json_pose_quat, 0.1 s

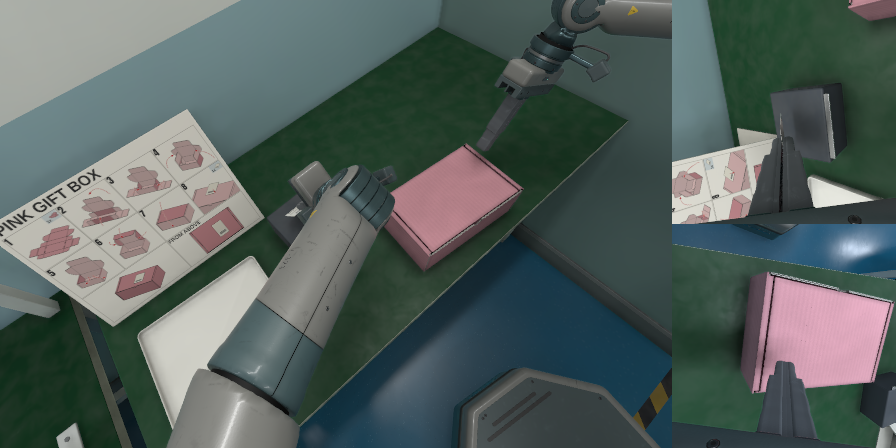R 718 -124 895, -2 42 -91, -5 90 42, 0. L 786 274 919, 63 12 -77, -75 -14 -64, 0. Base. Camera 440 338 1441, 46 -16 -87, -51 -85 -12
{"right": {"position": [0.718, -0.124, 0.895], "rotation": [0.005, 0.026, -0.976, -0.217], "gripper": 0.000}, "left": {"position": [0.786, 0.274, 0.919], "rotation": [0.262, -0.724, 0.600, -0.217], "gripper": 0.000}, "base": [0.000, 0.000, 0.000]}

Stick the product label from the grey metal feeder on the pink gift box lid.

{"left": {"position": [0.786, 0.274, 0.920], "rotation": [0.263, -0.724, 0.600, -0.218]}}
